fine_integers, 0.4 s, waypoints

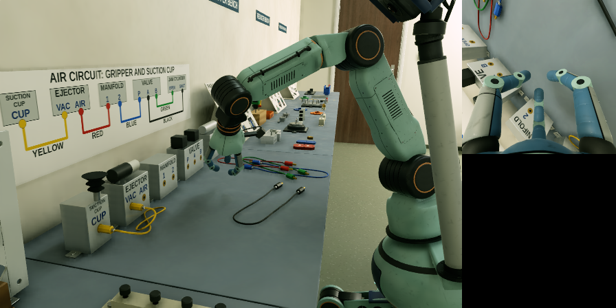R 478 125 77, 23 -52 -83, 0 85 -53, 32, tips 0 -24 146, 20 12 147, -20 12 146. Base. Camera 176 1053 371, 28 -92 -26, -96 -29 0
47785,12538,7747,-876,28046,-8030,3156,0,-2437,14643,2032,1184,14650,-2036,1164,14644,0,0,0

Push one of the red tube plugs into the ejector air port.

44400,3129,7747,8537,29446,-8709,3116,0,-2453,14647,1998,1116,14639,-2044,1176,14603,-72,9,-2
